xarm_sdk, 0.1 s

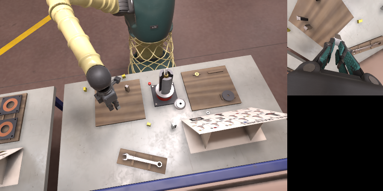R 839 -302 244, 1 -2 -100, 88 48 0, 13. Base. Camera 1200 -153 993, -46 1 -89, 13 99 -6
arm.set_servo_cartesian([838.8, -302.2, 244.0, -179.9, 1.1, 118.8])
arm.set_gripper_position(102)
base.move(0.0, 0.0, 0.0)

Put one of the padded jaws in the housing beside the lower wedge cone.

arm.set_servo_cartesian([814.7, -246.4, 267.5, -179.9, 0.3, 119.3])
arm.set_gripper_position(59)
base.move(-0.1, 0.0, 0.0)
